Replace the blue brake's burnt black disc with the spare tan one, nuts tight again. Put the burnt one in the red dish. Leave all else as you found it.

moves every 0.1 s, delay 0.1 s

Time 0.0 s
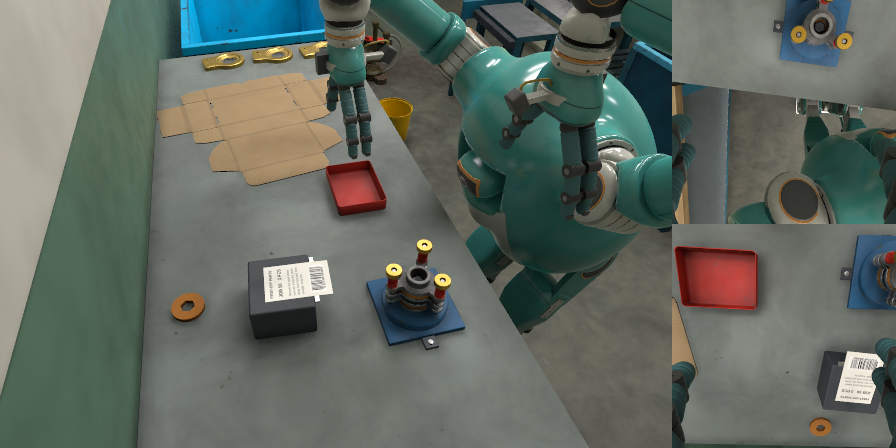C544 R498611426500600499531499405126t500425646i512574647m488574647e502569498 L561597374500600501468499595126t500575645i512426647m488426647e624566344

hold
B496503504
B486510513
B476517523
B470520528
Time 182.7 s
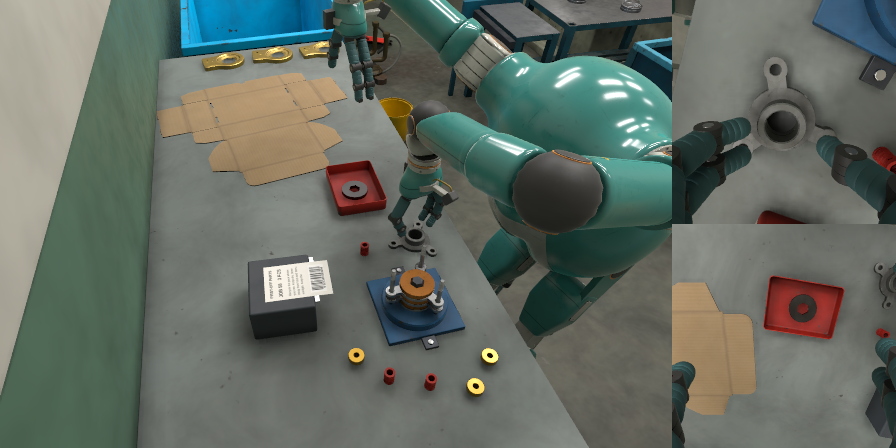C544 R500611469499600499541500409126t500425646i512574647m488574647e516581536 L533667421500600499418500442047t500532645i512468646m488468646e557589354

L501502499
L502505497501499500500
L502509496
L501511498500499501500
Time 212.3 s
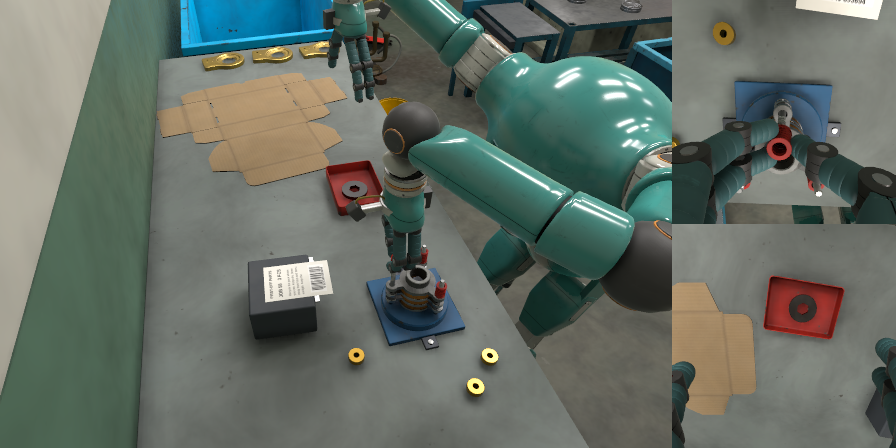C544 R500611469499600499541500409126t500425646i512574647m488574647e516582536 L518643378500600500477500597007t500512645i512488646m488488646e575595330

L500510500
L500511500
L500513500
L500515500
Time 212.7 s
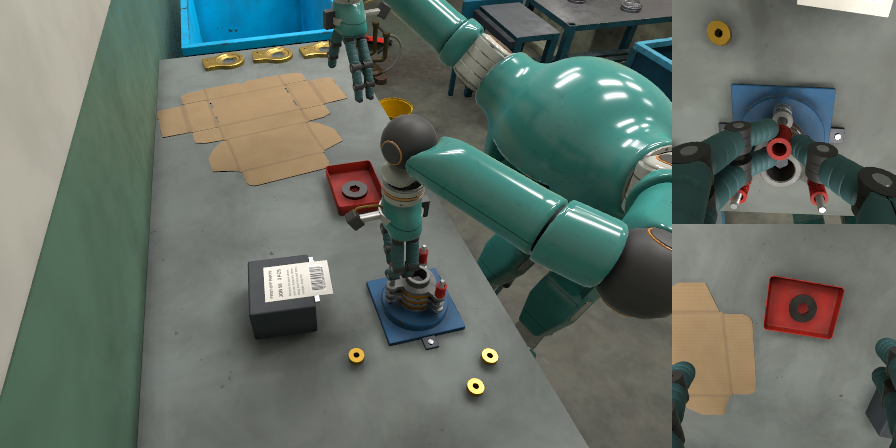C544 R500611469499600499541500409126t500425646i512574647m488574647e516582536 L518648378500600500477500597007t500512645i512488646m488488646e574597330

L500514500
L500511500
L500507500
hold
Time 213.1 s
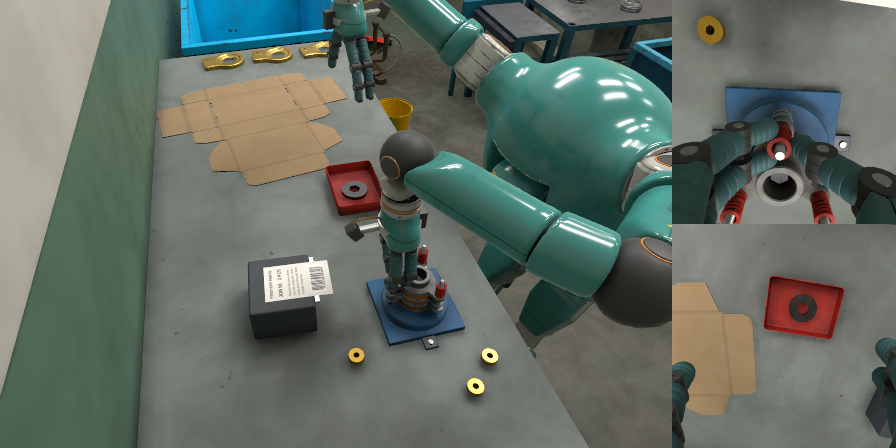C544 R500611469499600499541500409126t500425646i512574647m488574647e516582536 L518653378500600500477500597007t500512645i512488646m488488646e574599329

hold
hold
Lt500496499i500504499m500503499
Lt500499500i500501500m500501500
Lt500501500i500498500m500498500
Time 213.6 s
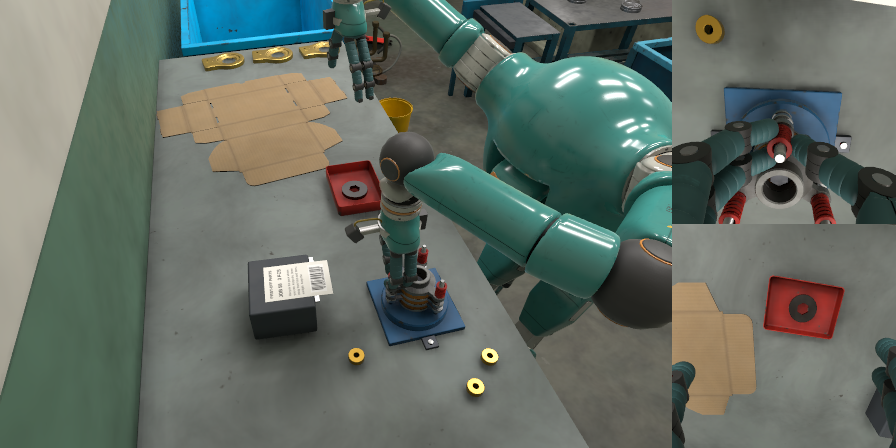C544 R500611469499600499541500409126t500425646i512574647m488574647e516582536 L518654378500600500477500597008t500513645i512488646m488488646e574600329

Lt500503500i500497500m500497500
Lt500504500i500496500m500496500
Lt500507500i500493500m500493500
hold
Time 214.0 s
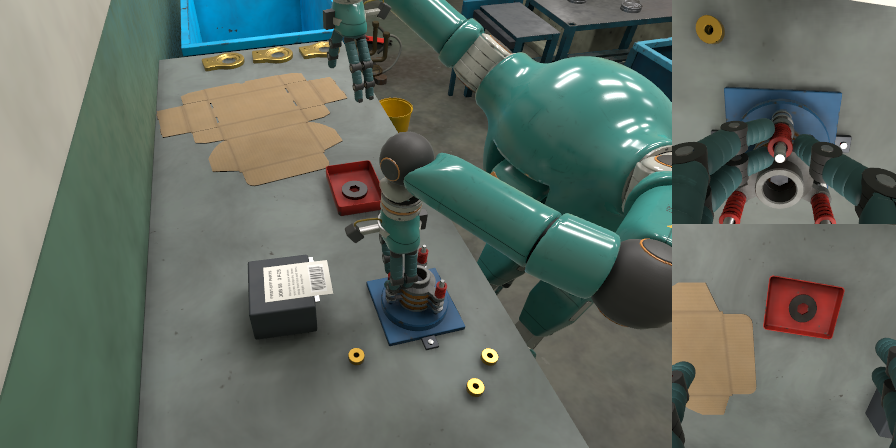C544 R500611469499600499541500409126t500425646i512574647m488574647e516582536 L518654378500600500477500597015t500516645i512484647m488485646e574600329

hold
Lt500502500
hold
Lt500501500
hold
L500496500
L500488500
